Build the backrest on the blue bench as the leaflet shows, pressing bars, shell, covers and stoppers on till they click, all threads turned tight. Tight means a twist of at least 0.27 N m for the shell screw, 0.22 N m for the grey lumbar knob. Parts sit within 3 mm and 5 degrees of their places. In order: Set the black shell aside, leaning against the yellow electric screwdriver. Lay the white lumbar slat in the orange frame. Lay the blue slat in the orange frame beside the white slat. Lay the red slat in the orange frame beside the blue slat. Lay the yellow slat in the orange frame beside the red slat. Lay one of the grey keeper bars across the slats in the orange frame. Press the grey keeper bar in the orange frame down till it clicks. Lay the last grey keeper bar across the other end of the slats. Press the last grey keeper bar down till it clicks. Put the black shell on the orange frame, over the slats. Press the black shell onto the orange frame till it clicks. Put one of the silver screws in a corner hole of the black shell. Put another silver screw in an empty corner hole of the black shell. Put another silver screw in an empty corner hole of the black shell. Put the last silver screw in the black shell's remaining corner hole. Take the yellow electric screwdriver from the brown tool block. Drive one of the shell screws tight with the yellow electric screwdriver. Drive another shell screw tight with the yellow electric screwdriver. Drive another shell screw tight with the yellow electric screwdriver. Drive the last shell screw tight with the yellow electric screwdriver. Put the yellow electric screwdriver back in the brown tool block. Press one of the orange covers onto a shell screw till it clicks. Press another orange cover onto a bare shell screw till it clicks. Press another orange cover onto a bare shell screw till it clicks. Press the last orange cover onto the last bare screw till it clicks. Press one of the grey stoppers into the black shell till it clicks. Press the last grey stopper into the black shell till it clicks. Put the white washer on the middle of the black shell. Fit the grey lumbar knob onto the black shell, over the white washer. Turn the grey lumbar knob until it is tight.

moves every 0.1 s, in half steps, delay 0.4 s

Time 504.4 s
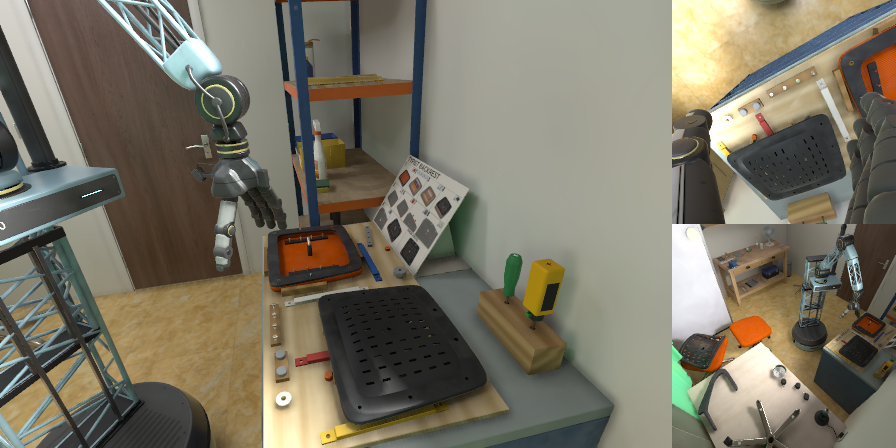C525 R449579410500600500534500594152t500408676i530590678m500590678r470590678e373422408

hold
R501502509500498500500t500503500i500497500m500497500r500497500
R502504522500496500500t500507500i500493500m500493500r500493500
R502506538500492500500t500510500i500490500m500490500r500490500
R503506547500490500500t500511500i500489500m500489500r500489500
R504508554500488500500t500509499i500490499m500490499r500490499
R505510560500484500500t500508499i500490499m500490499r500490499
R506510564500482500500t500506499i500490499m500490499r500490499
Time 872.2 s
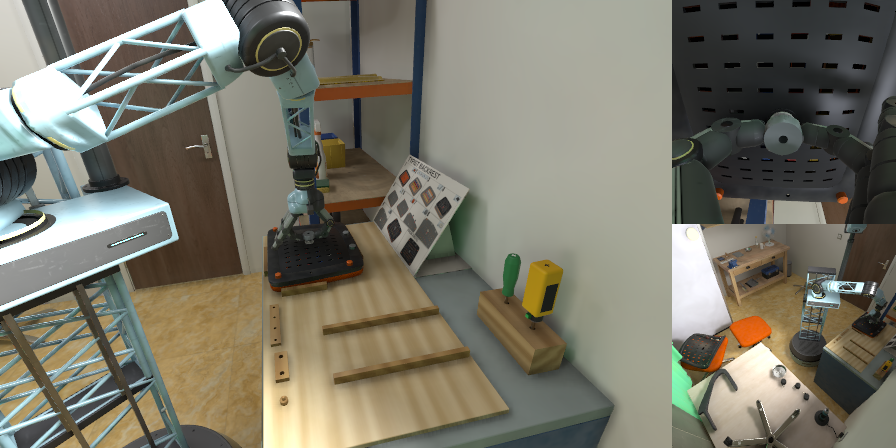C525 R470625494497600500401497485031t500471657i530608670m500525660r470600674e472482405

R496498500500594500500
R496498500500594500500
R496498500500596500500e468470536
R497498502500598500500
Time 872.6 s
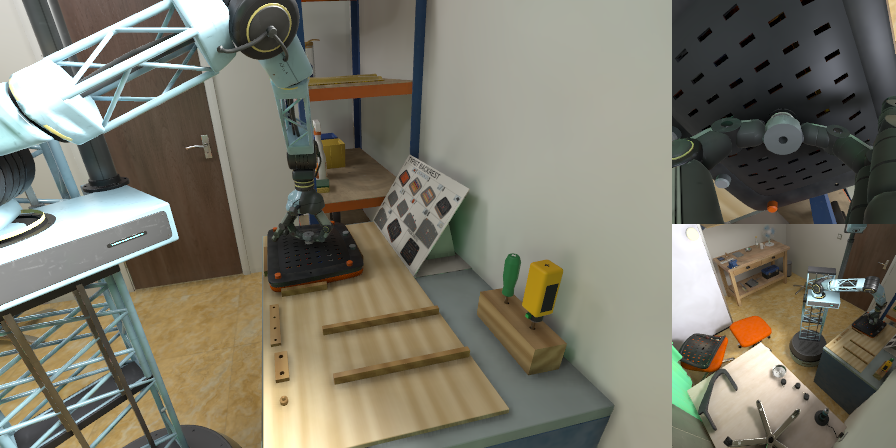C525 R470625494497600501410497544031t500471657i530608670m500525660r470600674e467476411

R495498503500600500500
R495498503500598500500
R495498503499598498500
R498500504499602498500
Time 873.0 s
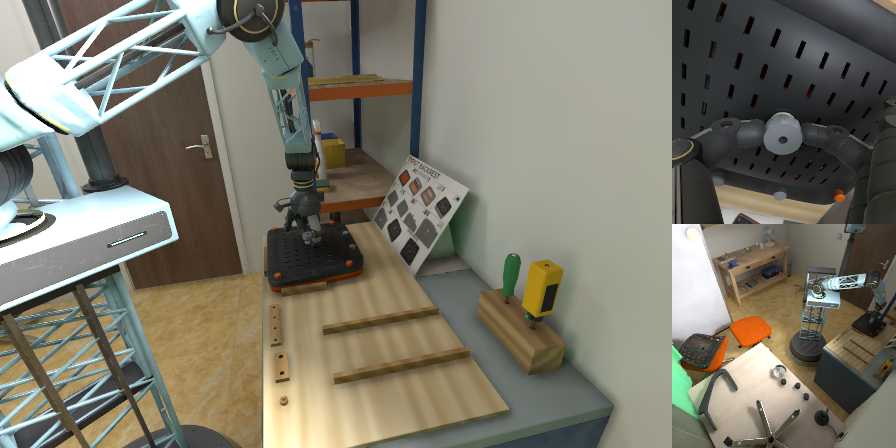C525 R470625495499600502458497591031t500471657i530608670m500525660r470600674e461469417

R498498504500608500500
R499498505500610500500
R499500505500612500500
R499498505499614498500e451488550
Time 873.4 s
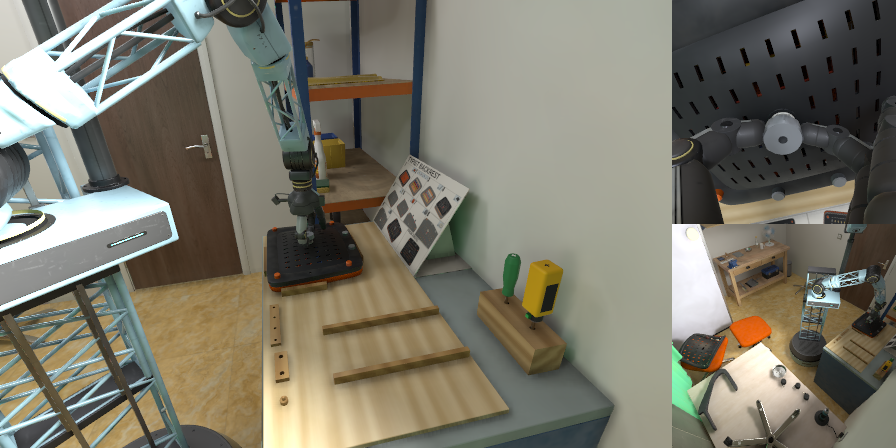C525 R470625495501600502526498596031t500471657i530608670m500525660r470600674e453463426

R501498506499614498500
R501498506499614498500
R501498506502614499500
R503498505502614499500
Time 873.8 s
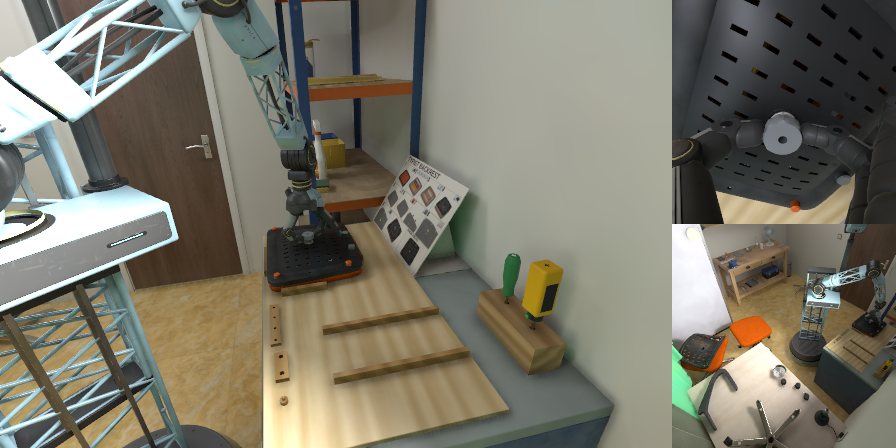C525 R471625495502600501587498549031t500471657i530608670m500525660r470600674e444459436

R503498505500614500500
R503498505499614498500
R502500503499614498500
R501498502500614500500
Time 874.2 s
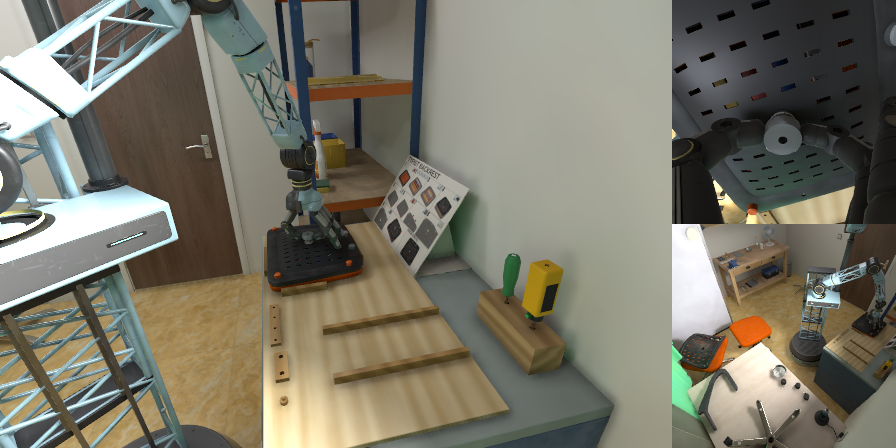C525 R471625495502600500596498471031t500471657i530608670m500525660r470600674e435458445

R503498501500614500500
R503500501500614500500
R502500499500610500500t500505498m500491496
R502500499500574500500t500502499m500496499
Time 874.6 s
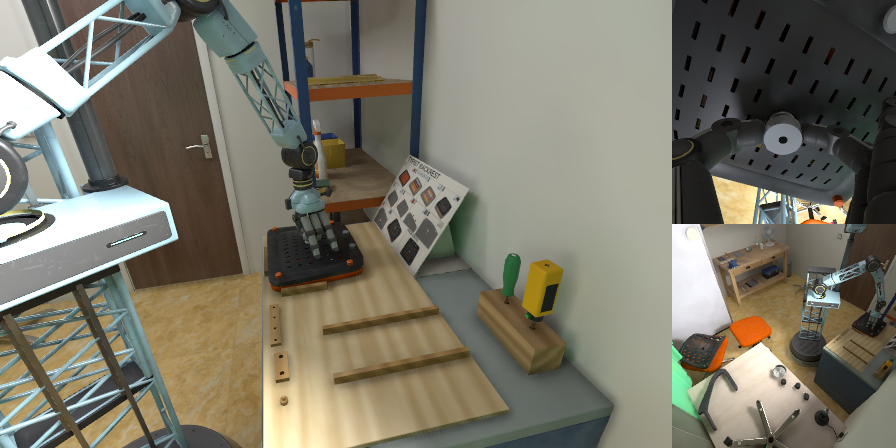C525 R471625494502600498545497411031t500471657i530608670m500525660r470600674e426458454

R504498500500532500500t500499500m500500501
Rm500501500
Rt500499500
R500500500t500499500m500500499
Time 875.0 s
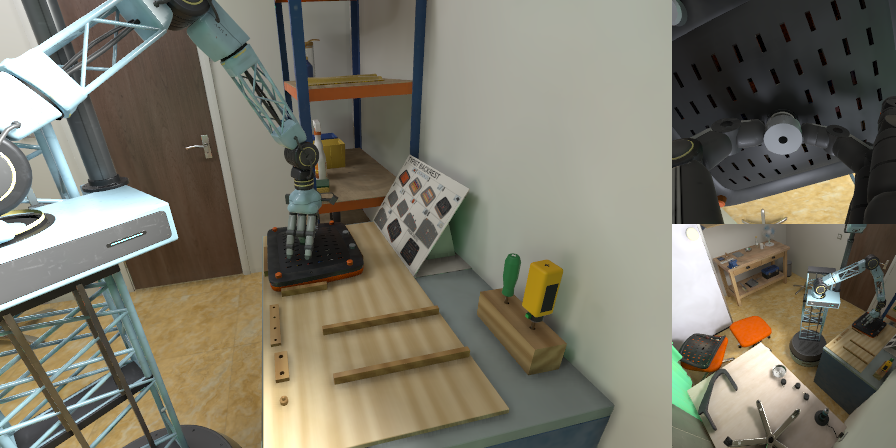C525 R471626494499600498469498405031t500471657i530608670m500525660r470600674e418460461

Rt500497500m500502499
Rt500492501i500505497m500507499r500507496
Rt500492502i500508494m500509499r500514491
Rt500495501i500506495m500506500r500518488
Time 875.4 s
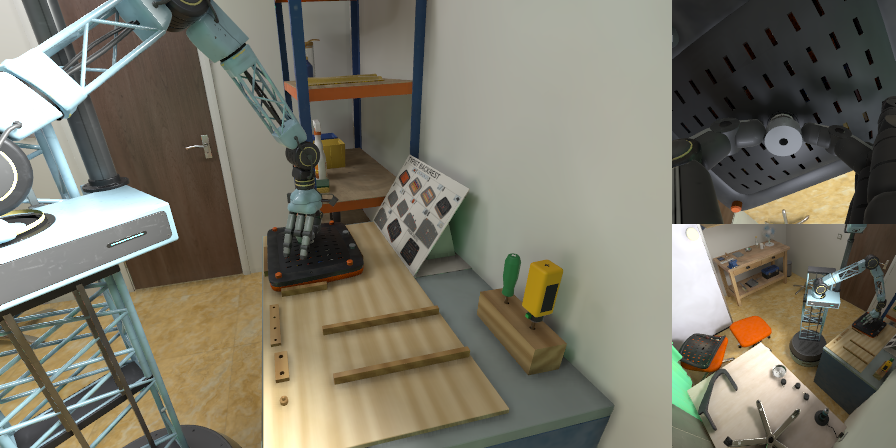C525 R472625494499600498463498407034t500470657i530608670m500527661r470600674e417460462

R500500500500494500500t500499500i500512490r500516488
R497500499500458500500i500511491r500511491e515494486
R495498499500416500500i500512490
R496496498500390500500r500505496
R499498498500386500500
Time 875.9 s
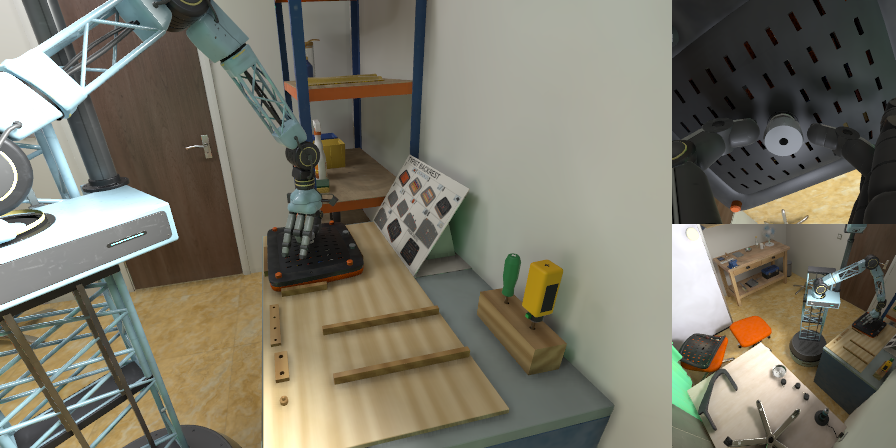C525 R472625494499600498464497407047t500463658i530612668m500534660r470609669e417460462

R500500500500386500500i500505496r500505496e544494460
R500500500500386500500r500503497
R500498500500386500500i500504496
R500498500500386500500
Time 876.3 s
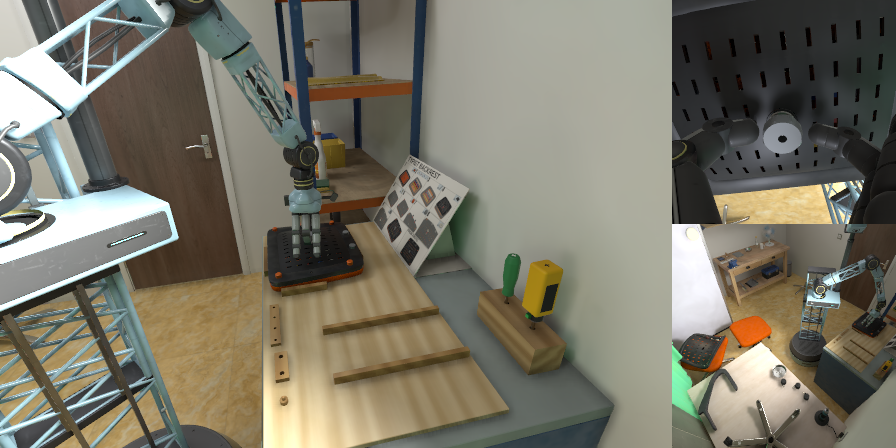C525 R471625494501600497512497401049t500463658i530620661m500535660r470620662e421458458

R501500502500386500500i500501499r500503497
R501500502501386502500
R498500501501386502500r500504496e556508450
R500498500500386500500
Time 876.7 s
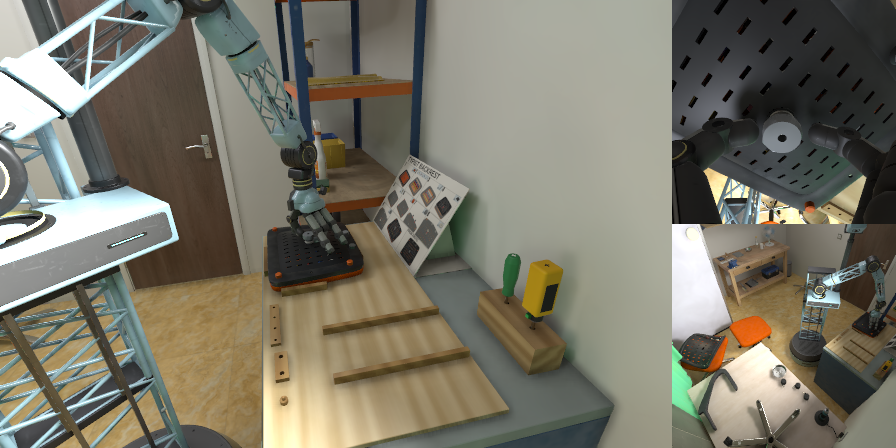C525 R471625494503600498581497441049t500463658i530624658m500535660r470623659e429457450

R500500500500388500500
R498500501498390501500r500503497
R497500499498394501500
R497500499501396502500r500503497
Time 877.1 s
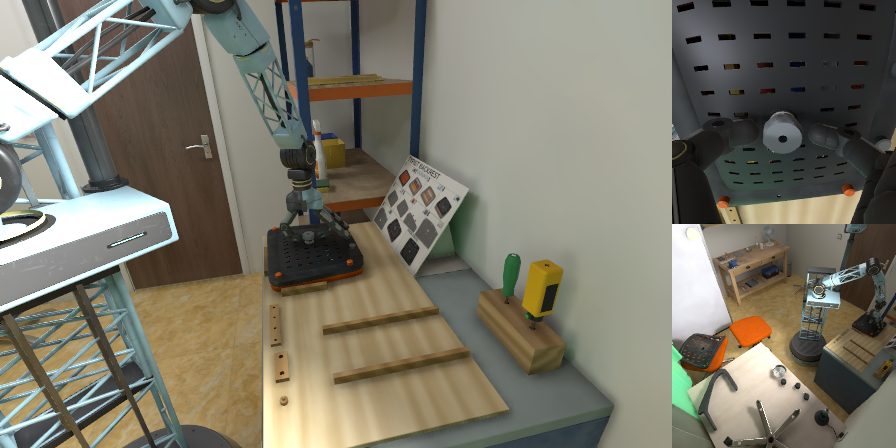C525 R471625495503600500598497519049t500463658i530625656m500535660r470622660e438458441

R497500499501398502500e552526446
R499500498500400500500
R500500500500402500500r500503497
R497498499500402500500
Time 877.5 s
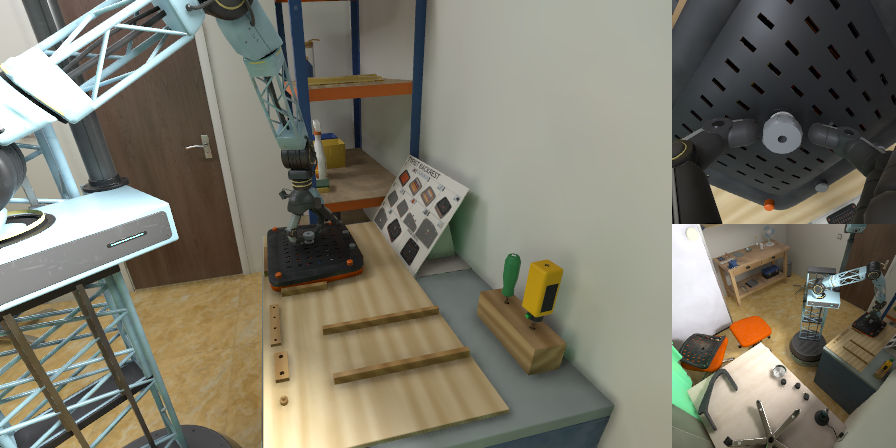C525 R471625495502600501563497578049t500463658i530625657m500535660r470622660e448461432

R499500498498404501500
R499500498500406500500r500503497
R497502499501406502500e540540458
R499500498501406502500e544546453
